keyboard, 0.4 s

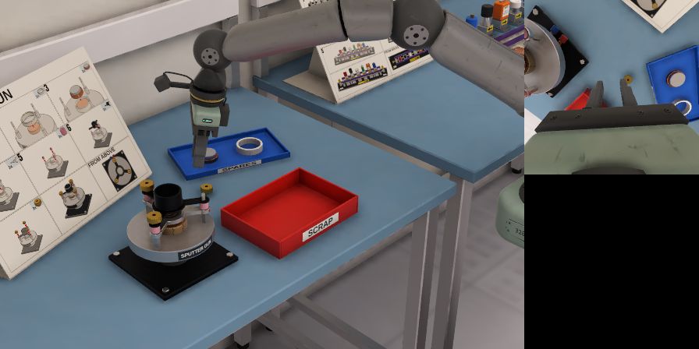R -139 838 1476, -19 98 -2, -12 0 99, 30. Base. Camera 1810, -1 51 86, 100 2 0

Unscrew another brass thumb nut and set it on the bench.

> a16 r49 s73 e11 j7
